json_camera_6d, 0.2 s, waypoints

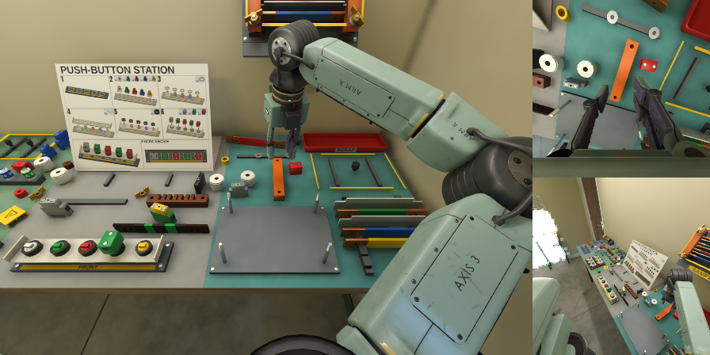R 37 -69 596, -5 65 76, 95 -20 23, 41. Base. Camera 484, 0 -73 -69
{"arm": {"position": [0.037, -0.069, 0.596], "rotation": [-0.299, -0.733, 0.611, 0.953, -0.199, 0.228], "gripper": 0.041}, "base": [0.000, 0.000, 0.000]}

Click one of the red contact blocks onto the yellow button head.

{"arm": {"position": [0.086, -0.088, 0.624], "rotation": [-0.121, -0.773, 0.622, 0.992, -0.080, 0.093], "gripper": 0.041}, "base": [-0.001, 0.000, 0.000]}
